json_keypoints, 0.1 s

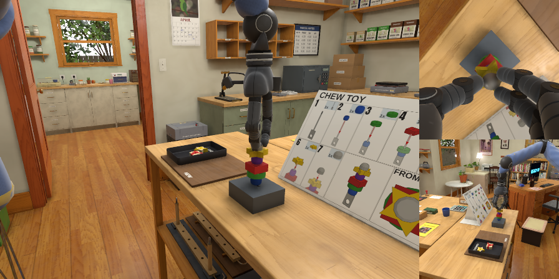R 546 -595 167, 0 -1 -100, 97 23 0, 15, tips 0 -19 177, 15 19 177, -15 18 178. Base. Camera -42 -854 354, 79 54 -28, 56 -83 -2
{"arm": {"points": [545.3, -594.0, 286.7, 528.3, -598.8, 166.7, 562.8, -590.8, 166.8], "thumb": [0.0, -19.1, 176.6], "index": [15.2, 19.4, 177.3], "middle": [-15.2, 18.2, 177.7]}, "base": [0.0, 0.0, 0.000]}

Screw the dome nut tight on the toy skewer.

{"arm": {"points": [545.3, -593.3, 283.2, 529.1, -597.8, 163.2, 561.9, -590.2, 163.2]}}
